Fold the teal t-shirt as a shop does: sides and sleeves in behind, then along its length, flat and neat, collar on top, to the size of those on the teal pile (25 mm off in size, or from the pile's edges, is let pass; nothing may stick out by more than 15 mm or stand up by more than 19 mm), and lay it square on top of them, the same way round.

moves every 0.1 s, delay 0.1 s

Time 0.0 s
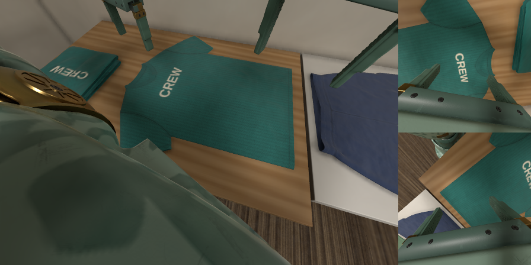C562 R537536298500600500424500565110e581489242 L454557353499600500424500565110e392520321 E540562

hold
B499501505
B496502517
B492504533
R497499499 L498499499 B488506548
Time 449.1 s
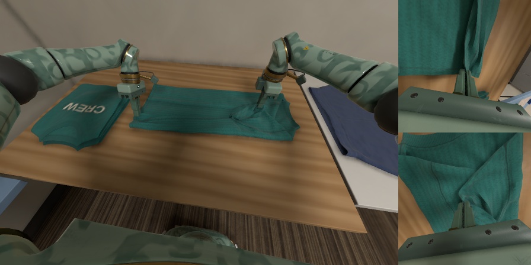C554 R564603357500600499485499401002e590541290 L435607348494590458486457411002e405539309 E509554

R500501500
hold
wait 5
L500499501
R500500500 L500497504
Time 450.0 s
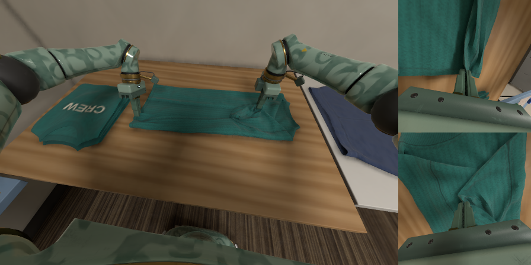C554 R564604357500600500485500401002e590542290 L435607348494590457486457411002e405539309 E509554

R500500501500501500500 L501496506
R500501501 L501496508
L501496510
R500501500 L502497512
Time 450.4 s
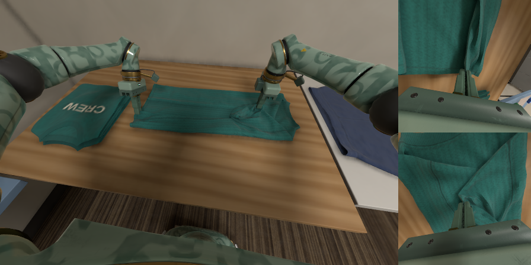C554 R564604358500600500484500401002e589542291 L435606351494590457486457411002e408539310 E509554

R500501500 L502499512
R500502500 L502502511
L501504510
R500501500 L501504508
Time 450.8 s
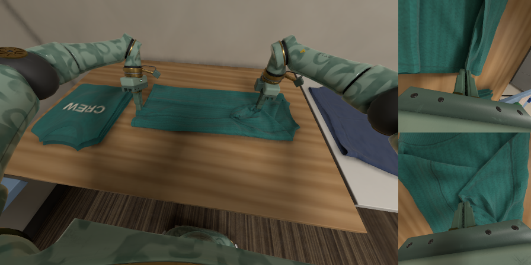C554 R564605358500600500484500401002e589543291 L436606356494590457486457411002e415539313 E509554

L501504506
L501503504
R500500499 L500502502
hold
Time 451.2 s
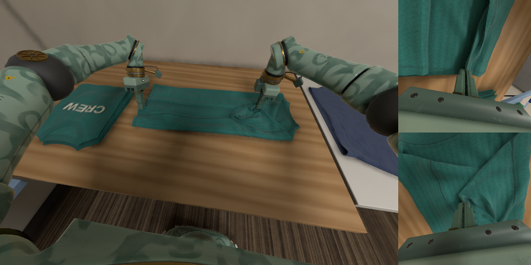C554 R565605358500600500484500401002e588543291 L436607359494590457486457411002e420541314 E509554

hold
hold
L501499501
L501499503501500500500
L501499505502500499500
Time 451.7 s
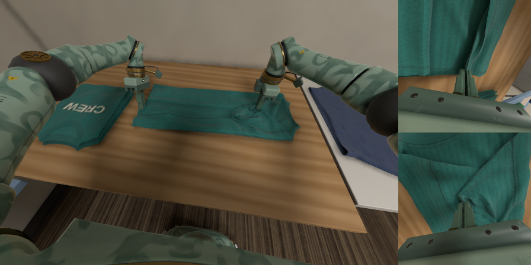C554 R565605358500600500484500401002e589543291 L436608359494590458486457411002e421542314 E509554

L501499506504500499500
L501499507504500500500
L501498508504500500500
L502499509504500499500
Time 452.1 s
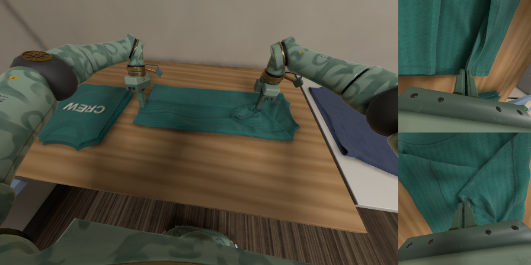C554 R565605358500600500484500401002e589543291 L437608362494592461486461409002e422541314 E509554

L502499508504500499500
L501499505503500500500
L500499503502500500500
L500499502
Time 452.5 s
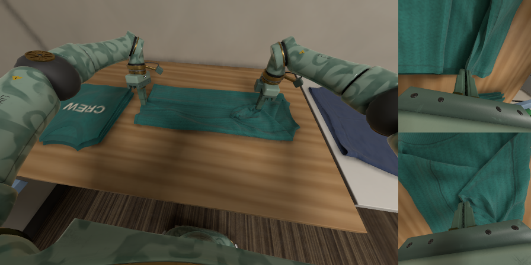C554 R565605358500600500484500401002e589543291 L437607365495594466486466407002e423541315 E509554

hold
hold
hold
hold
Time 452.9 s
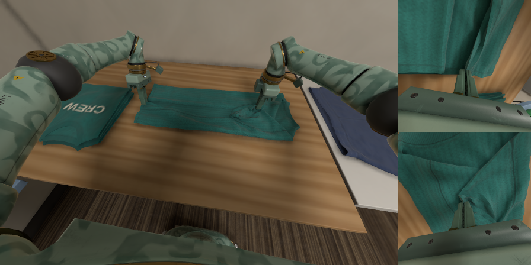C554 R565605358500600500484500401002e589543291 L438607366495594467486467407002e424542315 E509554

R500499500501500500510 L500499499501500500510
R500499500501500500509 L500499499501500500509
R500500500501500500500 L500499500502500500500
R499500501501500500510 L500499500502500500510
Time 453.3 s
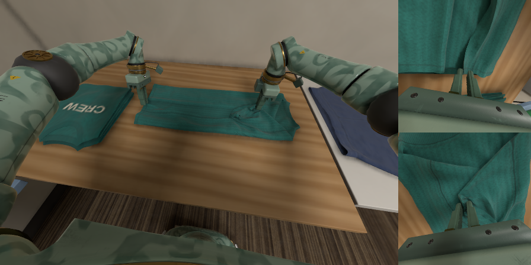C554 R565605358500600501484501401011e589543291 L438607366495595468486468407011e422541315 E509554

R499499502502499500500 L500499500502500500500
R499499503503499500504 L500499500502500499508
R499499505504500500500 L500498501503500499500
R499499508505500499504 L500497502503500500503
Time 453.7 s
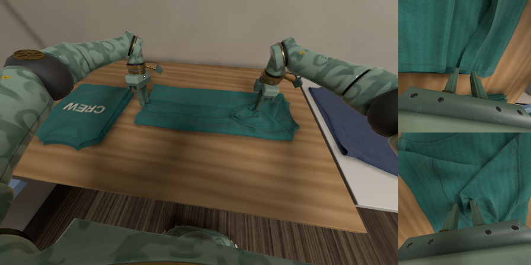C554 R564606360500600504485504401026e589544291 L438607366496596471485471406027e420541314 E509554

R498498513506500499500 L500497504504500500500
R497498518506500499503 L501497505504500499504
R497498520506500499500 L501497506504500499500
R497498519507500499503 L501496507504500499503
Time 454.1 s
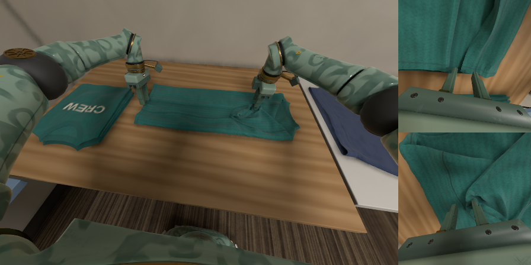C554 R563605366502599512485512402033e587544291 L438606368496597476485476404034e417540313 E509554

R498497515507500499500 L500494507504500499500
R498495512506500499503 L500492506505500499500
R497489509506500500500 L499488505507500499500
R497483506505500500503 L498484506509500499505
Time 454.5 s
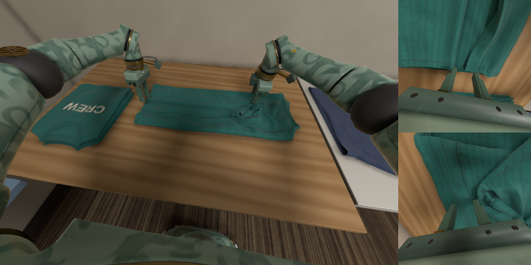C554 R562604372503598520485521403040e583544293 L438604371498599483485483403037e416539313 E509554

R499477504505500499500 L498479506509500499500
R499474503505500499500 L498477505509500499503
R499475502 L497478505508500499500
R499478499502500500504 L495480504506500499500
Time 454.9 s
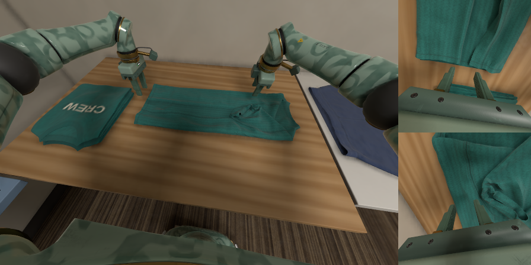C554 R562594375504596527486528405043e585541292 L437595374499600496484496401045e409535310 E509554

R498481495500500500500 L493482504505500499500
R497482490498500500500 L493484503503500499503
R494483485496500500500 L492485502502500500500
R492484480496500501503 L491485502502500500500
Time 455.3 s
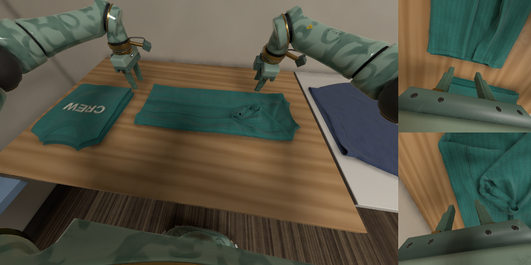C554 R561586372504596527486527405047e587536292 L434588376501600502484503401048e405531308 E509554

R491485475496500501500 L489485502
R489484471496500500500 L488485502501500500503
R487485466496500500500 L487486501502500500500
R485486462496500501503 L486487501
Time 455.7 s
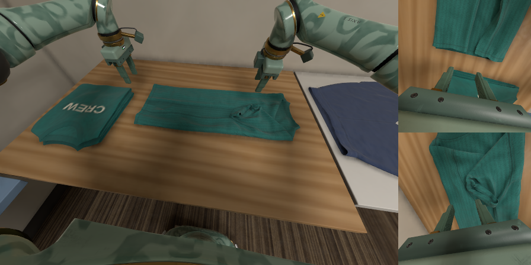C554 R556580361503598521485521403050e592531289 L430582377501600505484505401051e403528307 E509554

R483487458496500501500 L485487501502500500500
R482487454496500501500 L483487501502500500503
R481488450496500500500 L482488501502500499500
R481488448496500500503 L482489500502500499500
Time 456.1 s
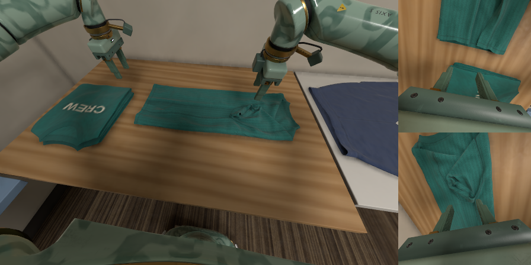C554 R548574343502599517485517403053e598527285 L423576378501600508484508402054e400526305 E509554

R482491450496500501500 L483491500502500500500
R484492456496500501500 L485493500
R488494466 L489495500501500500500
R491497475497500500500 L491496500501500500503
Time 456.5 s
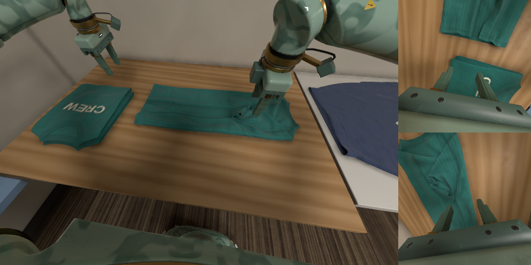C554 R541570324502599512485512402056e602525282 L416573378501600510484510402054e397525303 E509554

R495498487
R498499495
hold
hold
hold
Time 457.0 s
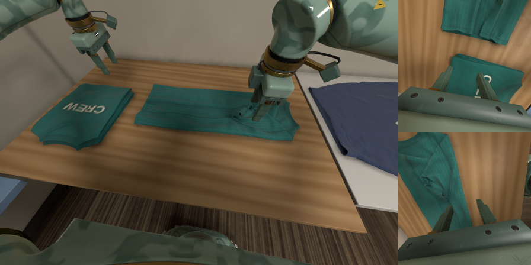C554 R539570319502599510485510402056e602525282 L414573378501599510484510402057e396524302 E509554

hold
R501500501500498500500
R503500503500496500500
R504501504500494500500
R505501505500492500500
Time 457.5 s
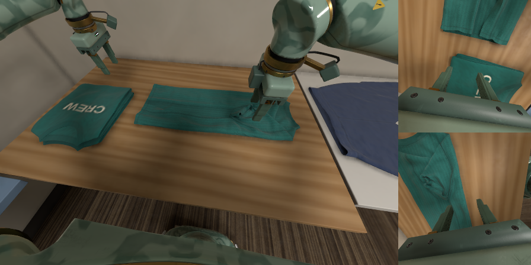C554 R540570319501599510488510401056e603525282 L414573378501599510484510402057e396524302 E509554

R506502506500489500500
R507502507500487499500
R508503508499485499500
R509504510499484499500
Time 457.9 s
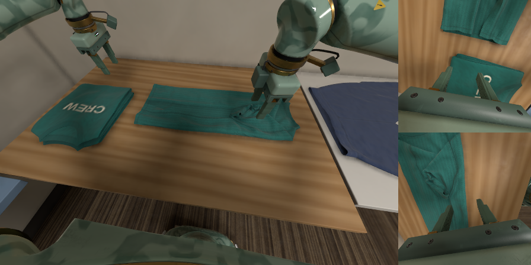C554 R542571322500600510503510401056e604525281 L414573378501599510484510402057e396524303 E509554

R509505510500483499500
R509505509500483499500
R508505509499483499500
R508505509499483499500
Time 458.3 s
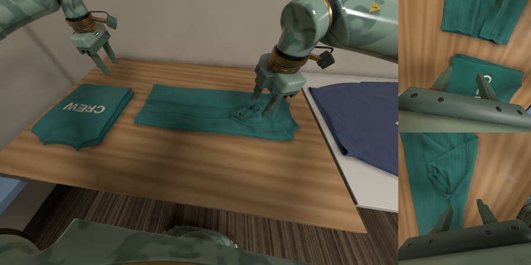C554 R546573326499600508528508404056e605525280 L414573378501599510484510402057e396524302 E509554

R508506509500483499500
R507506509500483499500
R507507508499483499500
R506507508499483499500
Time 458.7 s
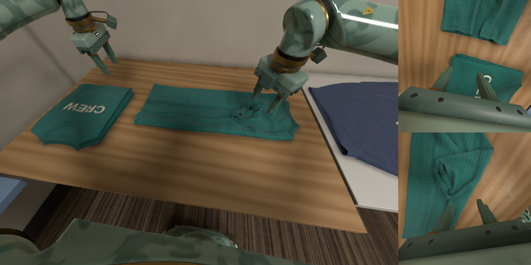C554 R550576331499600507552507415056e605525280 L414573378501599510484510402057e396524303 E509554

R506507507500483500500
R506508507500482500500
R506509507500482499500
R505508507500483499500
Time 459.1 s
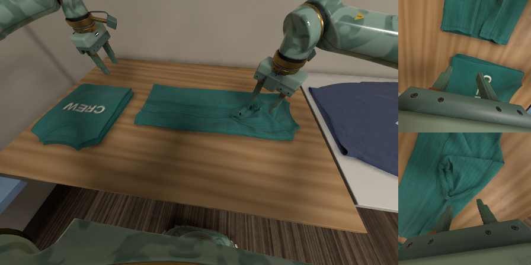C554 R552580334498600505572505431056e605526281 L414573378501599510484510402057e396524303 E509554

R505508506499483499500
R505509506499483499497
R504509506500483499500
R504509505500483499500
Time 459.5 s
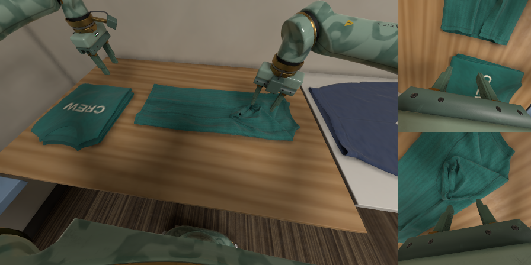C554 R555584337498600503587503451053e604527282 L414573378501599510484510402057e396524303 E509554

R504509505499483499500
R504510505499483499500
R503510504500483499500
R503510503500482500500
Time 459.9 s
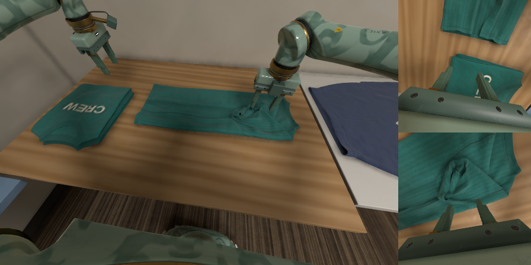C554 R556588340499600501597502475053e602528283 L414573378501599510484510402057e396524303 E509554

R503510503499483500500
R503510503499483499500
R502510503500483499500
R502510503500483499500
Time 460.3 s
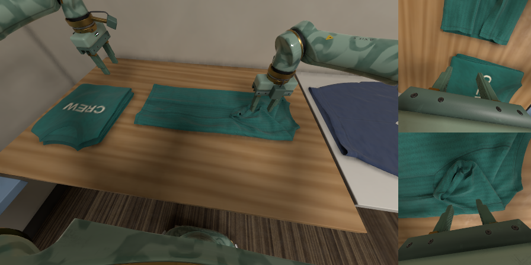C554 R558593341499600500600501501053e601529284 L414573378501599510484510402057e396524302 E509554

R501511503500485499500
R500513503500487500500
R498515502500488500500
R497516503500488500500
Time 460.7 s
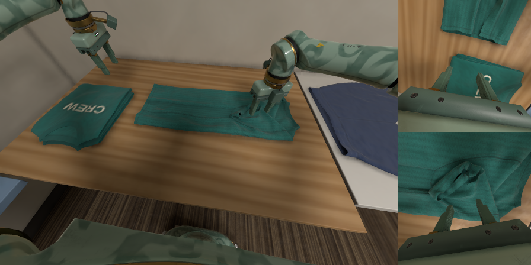C554 R558598343500600499597500524053e599531285 L414573378501599510484510402057e396524302 E509554

R497515504501488500500
R497515503501488500500
R497512504500490500500
R497510504500491500500
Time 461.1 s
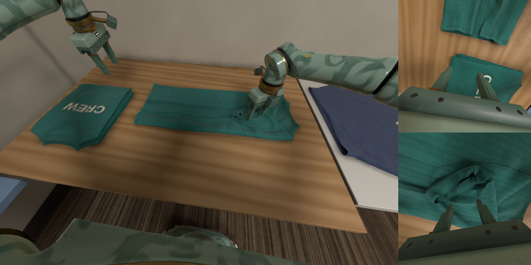C554 R557605344500600500591500541053e597535287 L414573378501599510484510402057e396524302 E509554

R497508504
R497505504
R497503504
R497502504
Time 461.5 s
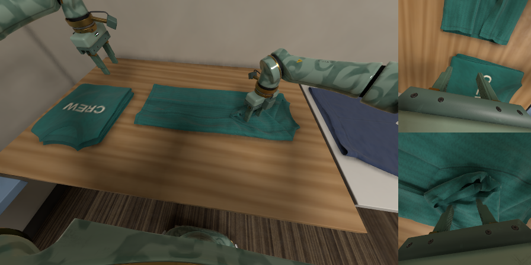C554 R556609346500600500587500549053e594537288 L414573378501599510484510402057e396524302 E509554

hold
R499500501
hold
hold
